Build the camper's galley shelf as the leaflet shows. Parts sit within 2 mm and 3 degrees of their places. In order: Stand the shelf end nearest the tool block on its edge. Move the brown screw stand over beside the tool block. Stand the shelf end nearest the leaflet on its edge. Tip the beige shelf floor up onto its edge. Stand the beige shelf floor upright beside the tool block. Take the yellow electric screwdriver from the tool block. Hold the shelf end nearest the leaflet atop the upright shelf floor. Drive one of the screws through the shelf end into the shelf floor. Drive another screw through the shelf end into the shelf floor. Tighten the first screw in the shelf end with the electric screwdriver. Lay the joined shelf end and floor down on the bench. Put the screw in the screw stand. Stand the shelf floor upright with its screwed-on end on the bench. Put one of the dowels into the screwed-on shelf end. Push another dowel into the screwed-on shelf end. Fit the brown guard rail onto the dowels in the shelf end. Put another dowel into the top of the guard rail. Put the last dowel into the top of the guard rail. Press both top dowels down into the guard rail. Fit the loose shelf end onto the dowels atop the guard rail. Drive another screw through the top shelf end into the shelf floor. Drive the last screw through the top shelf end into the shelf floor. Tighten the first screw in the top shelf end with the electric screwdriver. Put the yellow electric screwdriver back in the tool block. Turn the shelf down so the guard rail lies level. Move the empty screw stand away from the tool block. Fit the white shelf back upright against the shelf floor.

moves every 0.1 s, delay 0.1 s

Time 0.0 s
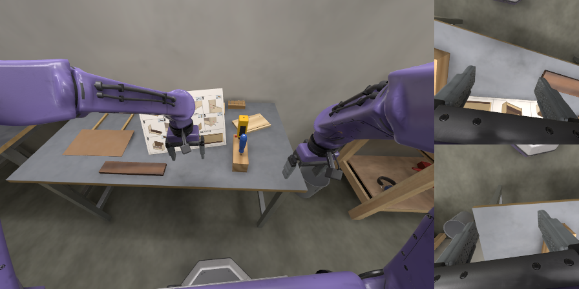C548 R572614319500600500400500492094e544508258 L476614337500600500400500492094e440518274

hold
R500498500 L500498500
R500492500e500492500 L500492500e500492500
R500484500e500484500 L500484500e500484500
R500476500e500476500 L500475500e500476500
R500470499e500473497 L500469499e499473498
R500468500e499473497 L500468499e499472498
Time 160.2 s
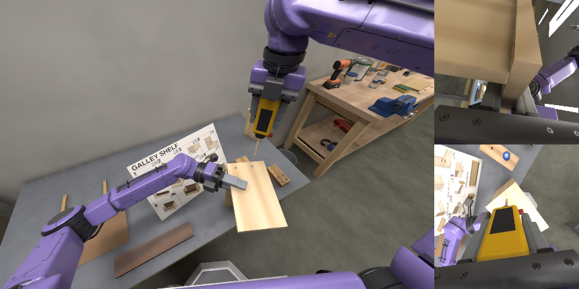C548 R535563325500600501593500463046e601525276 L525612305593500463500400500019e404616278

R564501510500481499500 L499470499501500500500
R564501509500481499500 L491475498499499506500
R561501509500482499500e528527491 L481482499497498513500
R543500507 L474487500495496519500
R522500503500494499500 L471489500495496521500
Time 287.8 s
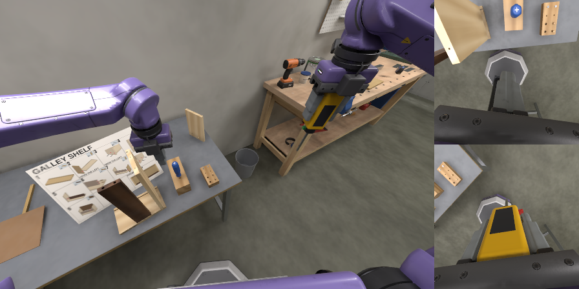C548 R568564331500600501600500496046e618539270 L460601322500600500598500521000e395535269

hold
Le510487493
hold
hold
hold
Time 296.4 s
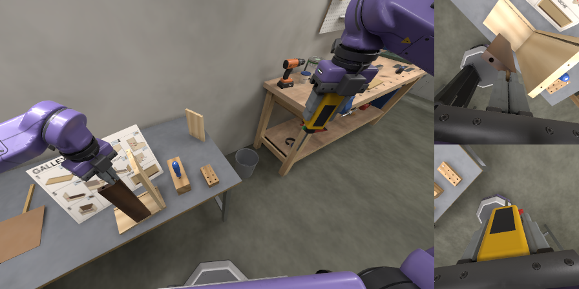C548 R568564331500600501600500496046e618539270 L424606308500600500541500591006e372556242

L500508500
L500511500
L500513500
L500515500
L500516500
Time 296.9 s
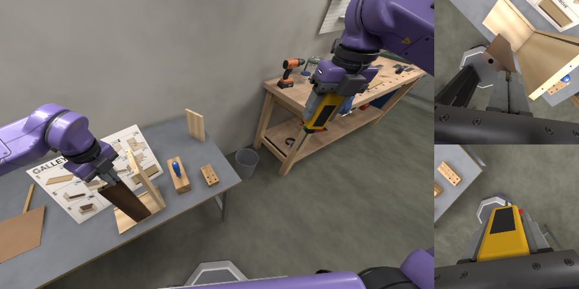C548 R568564331500600501600500496046e618539271 L423608309500600501541500591006e372556242

hold
hold
hold
hold
L500505500
L500501500499500499511
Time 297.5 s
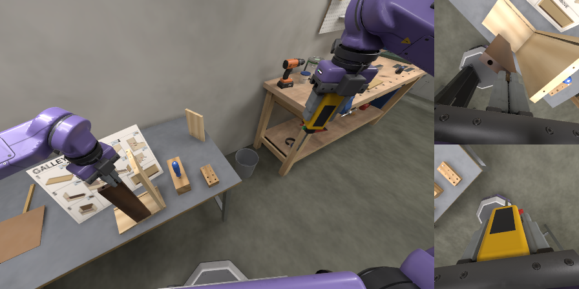C548 R568564331500600501600500496046e618539271 L423610308499600501541500591006e371557242

L500499501
hold
L500498500
hold
hold
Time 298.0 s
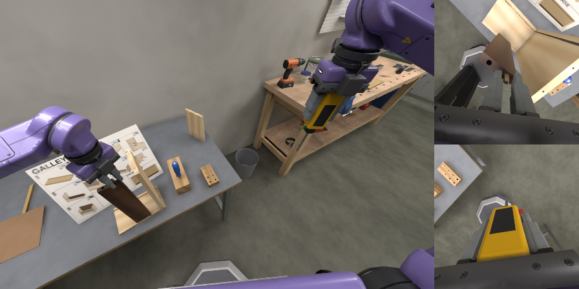C548 R568564331500600501600500496046e618539270 L424609308500600500541500591017e372557242

hold
hold
L499492500
L500485499
L500479499
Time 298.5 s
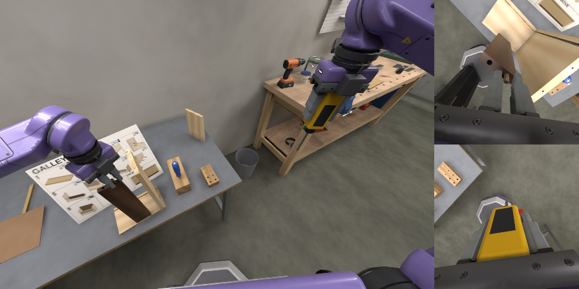C548 R568564331500600501600500496046e618539270 L424608308500600500541500591017e372557242

L500478499
L500478499
L502479503501501499500
L515484518503501494500
L531491534506502488500
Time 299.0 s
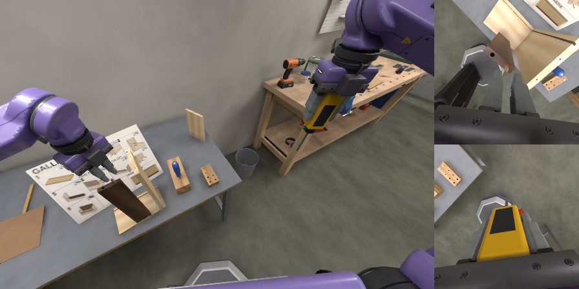C548 R568564331500600501600500496046e618539270 L424599309501600501542499591017e373553242

L543500544507503484500
L548509546507505483500
L550520540506506485500
L549529533504508488500
L548537525503510491500
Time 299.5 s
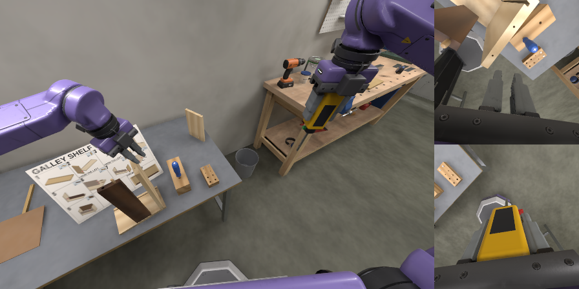C548 R568564331500600501600500496046e618539270 L442601326522597508546483587017e378549253

L545542521503512493500
L543547518504514496500
L540549518505515498500
L537551518507516501500
L535552518508517502500
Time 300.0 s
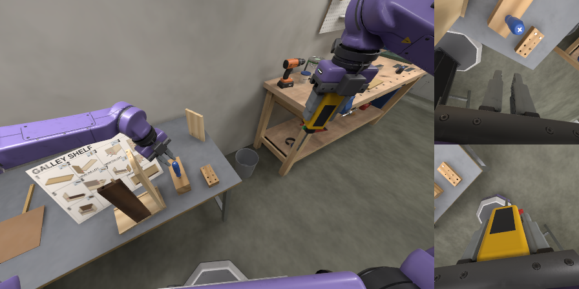C548 R568564331500600501600500496046e618539270 L461620335529595507560476576017e386551271

L536552518510517502500
L537551517510516502500
L538550518508513502500
L539549519504509502500
L538549521500504505500
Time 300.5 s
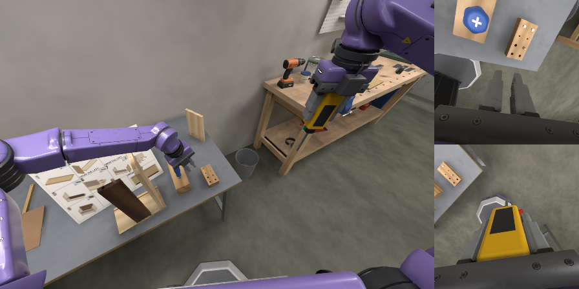C548 R568564331500600501600500496046e618539270 L477642343528595511576471557017e399557286

L536549522497500508500
L533550523495496512500
L531550523494493514500
L530550524493491517500
L527547522493491517500
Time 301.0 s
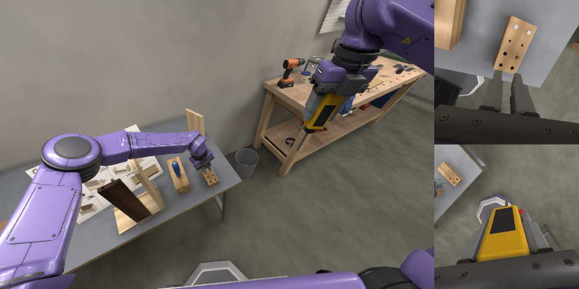C548 R568564331500600501600500496046e618539270 L492663353514599505578486561017e424569300

L520532515495494512500
hold
L503504502
hold
hold
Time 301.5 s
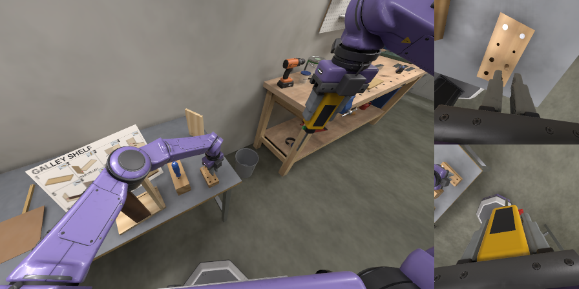C548 R568564331500600501600500496046e618539270 L498673358500600499575500567017e447582302

L499509500501500501500
L499516500501499501500
L499520500
L499517500
L499514500
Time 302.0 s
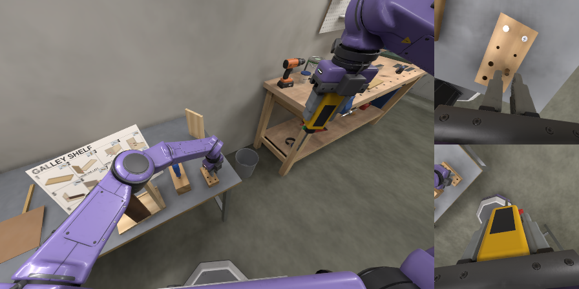C548 R568564331500600501600500496046e618539270 L497678358499600500574500567017e448584302

L499511499
L500507499
hold
L500501500
hold
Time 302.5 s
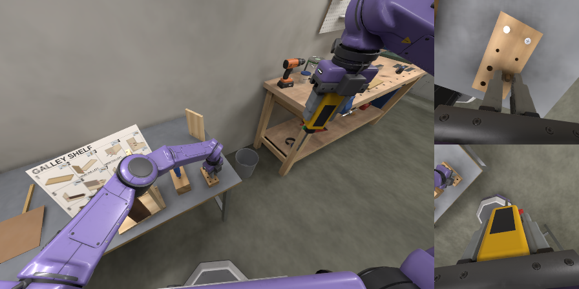C548 R568564331500600501600500496046e618539270 L497682358499600500574500567017e450588301

L500500500500500500483
hold
hold
hold
hold
hold
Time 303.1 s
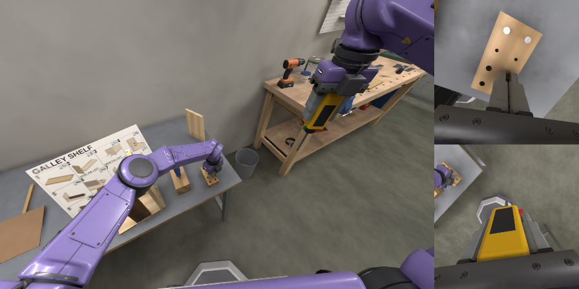C548 R568564331500600501600500496046e618539270 L498682358499600500574500567006e450588301

L500492500
L500484500
L499472500
L499464498500500499500
L494455490500498493500
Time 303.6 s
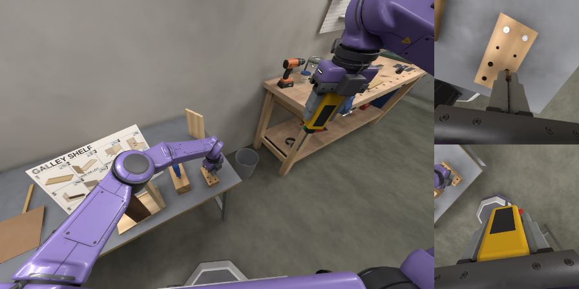C548 R568564331500600501600500496046e618539270 L498676358500600501574500567006e449585302

L490450480499495487500
L484446473499493485500
L480446469499492486500
L473451468499492493500
L467456467499492499500
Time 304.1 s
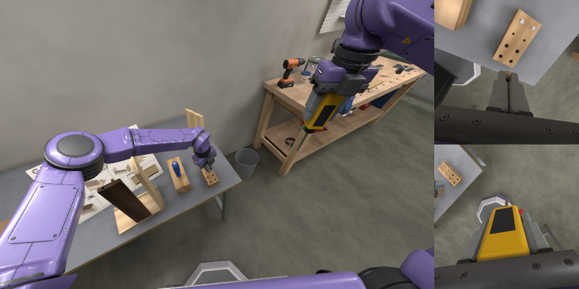C548 R568564331500600500600500496046e618539270 L492655349516599502567488573006e427568301

L461461467499490506500e464459477
L458462467499488510500
L459460468499486510500
L461458468498485507500
L463457467498485502500
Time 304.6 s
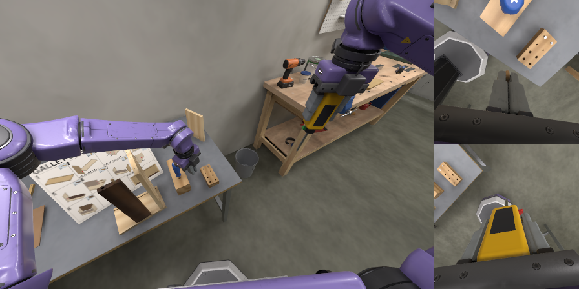C548 R568564331500600500600500496046e618539270 L476637336508600504555493583006e409551290

L465457466497485498500
L466459464497487495500
L466462462496488492500
L465466459494490491500
L462469458493493492500
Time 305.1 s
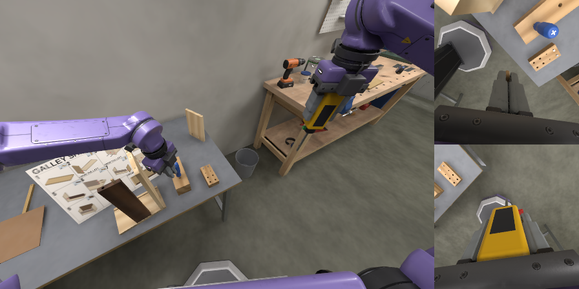C548 R568564331500600500600500496046e618539270 L461619321513599502537493593006e392543272

L459473458493497494500
L457475459493501497500
L453474464493504502500
L450472470494506506500
L447471478497507509500e486521469
